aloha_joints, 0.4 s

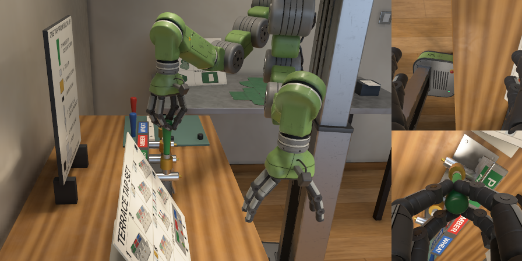R joints -57 57 0 61 109 160 126, 399 303 246, -1 0 -100, 76 65 -1, 0, tips 19 -10 145, 18 4 144, -18 11 145, -18 -3 144. L joints 85 -20 80 57 111 158 -146, 116 598 187, 0 0 -100, 99 13 0, 126, tips 18 74 147, 18 -74 147, -18 -74 147, -18 74 147. Torso joints 762. Base. Camera 278 1280 648, 4 -92 -39, -100 -6 4
[1.487, -0.343, 1.392, 0.986, 1.946, 2.754, -2.552, 1.00, 0.018, 0.074, 0.147, 0.018, -0.074, 0.147, -0.018, -0.074, 0.147, -0.018, 0.074, 0.147, -1.002, 0.989, -0.003, 1.058, 1.910, 2.796, 2.199, 0.00, 0.019, -0.010, 0.145, 0.018, 0.004, 0.144, -0.018, 0.011, 0.145, -0.018, -0.003, 0.144, 0.762, 0.000, 0.000, 0.000]

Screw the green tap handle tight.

[1.486, -0.336, 1.384, 0.985, 1.948, 2.751, -2.548, 1.00, 0.018, 0.074, 0.147, 0.018, -0.074, 0.147, -0.018, -0.074, 0.147, -0.018, 0.074, 0.147, -1.003, 0.955, 0.179, 0.933, 1.830, 2.880, 2.132, 0.21, 0.018, -0.020, 0.147, 0.018, 0.021, 0.146, -0.018, 0.020, 0.146, -0.018, -0.021, 0.146, 0.762, 0.000, 0.000, 0.000]
